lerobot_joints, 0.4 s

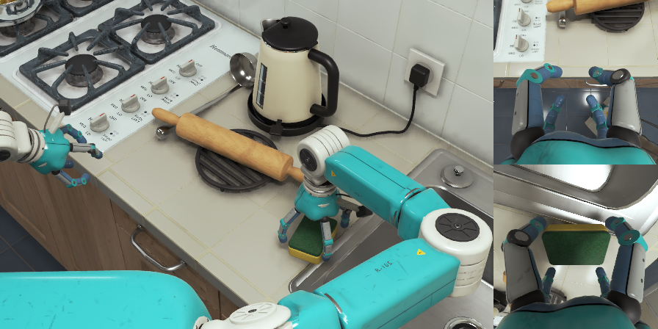R joints 52 71 -58 98 -98 81 111, 455 -392 950, 1 1 -100, -27 96 1, 108, tips 0 -60 124, 60 0 124, 0 61 123, -61 0 123. L joints 81 44 -81 95 -114 41 -11, 569 47 1035, 47 -48 -74, -13 -87 47, 56, tips 0 34 123, 35 0 123, 0 -35 123, -34 0 123. Torso joints 525. Camera -344 -261 1964, 69 0 -72, -1 -100 -1
{"right_j1.pos": 51.8, "right_j2.pos": 71.2, "right_j3.pos": -58.1, "right_j4.pos": 97.9, "right_j5.pos": -97.5, "right_j6.pos": 80.7, "right_j7.pos": 110.9, "right_grip.pos": 85, "right_thumb_x.pos": 0.0, "right_thumb_y.pos": -60.4, "right_thumb_z.pos": 123.5, "right_index_x.pos": 60.3, "right_index_y.pos": 0.0, "right_index_z.pos": 123.6, "right_middle_x.pos": 0.0, "right_middle_y.pos": 60.5, "right_middle_z.pos": 123.4, "right_ring_x.pos": -60.9, "right_ring_y.pos": 0.0, "right_ring_z.pos": 122.9, "left_j1.pos": 80.6, "left_j2.pos": 43.6, "left_j3.pos": -81.2, "left_j4.pos": 95.0, "left_j5.pos": -114.4, "left_j6.pos": 41.4, "left_j7.pos": -11.0, "left_grip.pos": 44, "left_thumb_x.pos": 0.0, "left_thumb_y.pos": 34.2, "left_thumb_z.pos": 123.4, "left_index_x.pos": 34.9, "left_index_y.pos": 0.0, "left_index_z.pos": 122.9, "left_middle_x.pos": 0.0, "left_middle_y.pos": -34.9, "left_middle_z.pos": 123.4, "left_ring_x.pos": -34.2, "left_ring_y.pos": 0.0, "left_ring_z.pos": 123.1, "t1.pos": 524.8}

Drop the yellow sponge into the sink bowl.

{"right_j1.pos": 50.5, "right_j2.pos": 69.7, "right_j3.pos": -59.0, "right_j4.pos": 96.8, "right_j5.pos": -99.2, "right_j6.pos": 79.0, "right_j7.pos": 110.9, "right_grip.pos": 77, "right_thumb_x.pos": 0.0, "right_thumb_y.pos": -54.4, "right_thumb_z.pos": 123.5, "right_index_x.pos": 54.5, "right_index_y.pos": 0.0, "right_index_z.pos": 123.5, "right_middle_x.pos": 0.0, "right_middle_y.pos": 55.1, "right_middle_z.pos": 123.3, "right_ring_x.pos": -54.2, "right_ring_y.pos": 0.0, "right_ring_z.pos": 123.9, "left_j1.pos": 80.6, "left_j2.pos": 43.6, "left_j3.pos": -81.2, "left_j4.pos": 95.0, "left_j5.pos": -114.4, "left_j6.pos": 41.4, "left_j7.pos": -11.0, "left_grip.pos": 44, "left_thumb_x.pos": 0.0, "left_thumb_y.pos": 34.3, "left_thumb_z.pos": 123.4, "left_index_x.pos": 34.7, "left_index_y.pos": 0.0, "left_index_z.pos": 123.7, "left_middle_x.pos": 0.0, "left_middle_y.pos": -35.0, "left_middle_z.pos": 123.3, "left_ring_x.pos": -34.7, "left_ring_y.pos": 0.0, "left_ring_z.pos": 123.9, "t1.pos": 524.8}
